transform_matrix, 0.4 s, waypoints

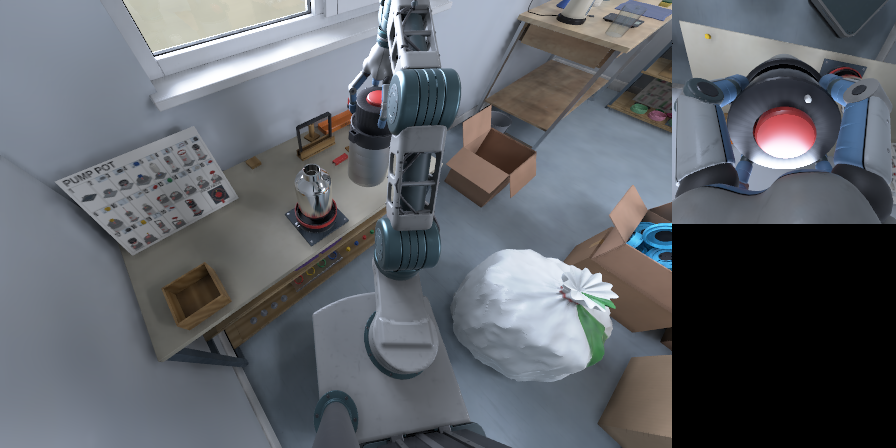R 648 -63 389, 4 0 -100, 8 100 1, 123, tips 0 -71 158, 71 0 158, 0 72 158, -72 0 158. Base. Camera 10 153 788, 53 -8 -84, -14 -99 0
matrix: -0.996 0.084 0.038 0.648 0.084 0.996 0.003 -0.063 -0.038 0.006 -0.999 0.389; gripper: 0.123; thumb: 0.000 -0.071 0.158; index: 0.071 0.000 0.158; middle: 0.000 0.072 0.158; ring: -0.072 0.000 0.158
base: 0.000 0.000 0.000

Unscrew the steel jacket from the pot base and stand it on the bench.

matrix: -0.990 0.142 0.009 0.658 0.142 0.990 0.006 -0.063 -0.008 0.007 -1.000 0.323; gripper: 0.109; thumb: 0.000 -0.047 0.157; index: 0.036 -0.003 0.156; middle: 0.000 0.036 0.156; ring: -0.036 -0.003 0.156
